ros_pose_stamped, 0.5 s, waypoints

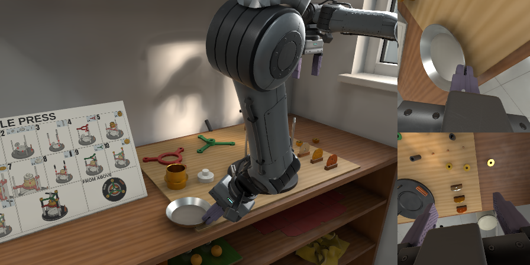R 553 -273 306, 0 0 -100, 0 -100 0, 94. L 328 294 27, 53 31 -79, -68 -39 -62, 3. Base. Camera -214 645 505, 80 -48 -36, -51 -86 -1
right_pose: {position: {x: 0.5529, y: -0.2734, z: 0.3057}, orientation: {x: -1.000, y: 0.000, z: 0.000, w: 0.000}}
right_gripper: {position: 0.0940}
left_pose: {position: {x: 0.3284, y: 0.2942, z: 0.0269}, orientation: {x: -0.819, y: 0.473, z: -0.162, w: 0.283}}
left_gripper: {position: 0.0028}
base: {forward: 0.0000, left: 0.0000, turn_left: 0.000}

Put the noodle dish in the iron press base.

right_pose: {position: {x: 0.5526, y: -0.2737, z: 0.3058}, orientation: {x: -1.000, y: 0.000, z: 0.000, w: 0.000}}
left_pose: {position: {x: 0.3889, y: 0.2405, z: 0.2052}, orientation: {x: -0.789, y: 0.526, z: -0.175, w: 0.266}}
left_gripper: {position: 0.0001}
base: {forward: -0.0001, left: 0.0000, turn_left: 0.000}
